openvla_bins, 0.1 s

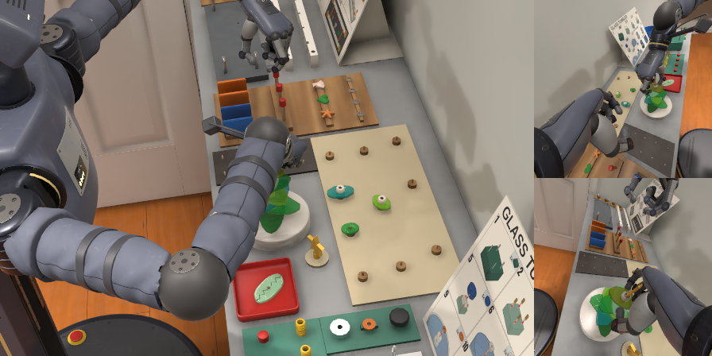R 4 -4 1530, -8 68 73, 33 -68 66, 22, tips 17 21 107, 17 73 107, 6 45 63, -10 43 56, -22 42 51. L -12 -205 1589, -13 87 47, -78 -38 49, 15, tips 17 -26 106, 17 -68 108, 6 -44 74, -10 -41 66, -21 -39 59. Camera 2012, -8 -72 -69

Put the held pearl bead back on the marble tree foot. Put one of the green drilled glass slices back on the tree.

128 128 128 128 128 128 75 128 127 128 128 129 128 128 127 132 128 128 130 128 126 131 128 128 128 128 128 128 41 128 128 128 128 128 128 128 128 128 128 128 128 128 128 128
